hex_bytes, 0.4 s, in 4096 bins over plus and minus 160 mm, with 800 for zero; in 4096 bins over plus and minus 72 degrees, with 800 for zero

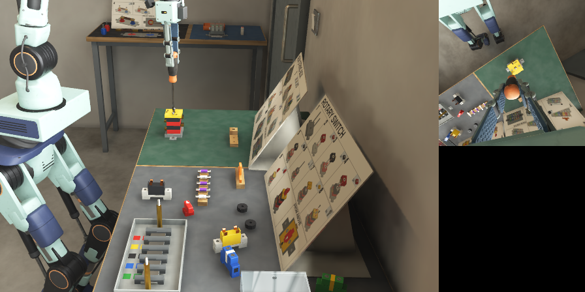R -143 403 1427, 2 100 -2, 30 1 96, 31. Base. Camera 681, 1 45 89, 100 -2 0

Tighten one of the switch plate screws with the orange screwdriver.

80080288C808804943D74800800800
